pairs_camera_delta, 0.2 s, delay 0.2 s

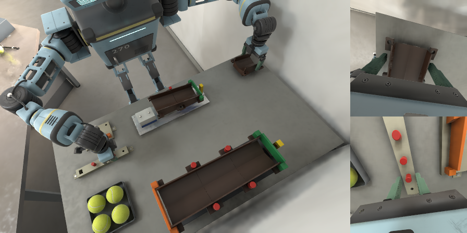R -275 169 787, 8 46 88, -45 -78 44, 36. L 410 -304 964, 8 46 89, 45 78 -44, 110. Base. Camera 794, -7 -46 -89

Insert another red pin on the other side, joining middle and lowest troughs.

R: position x=+0 y=+0 z=+0 rotation rx=+0.0 ry=+0.2 rz=+0.4 grip=-36 | L: position x=+0 y=+0 z=+0 grip=-40 | base forward=+0 left=+0 turn_left=+0.0
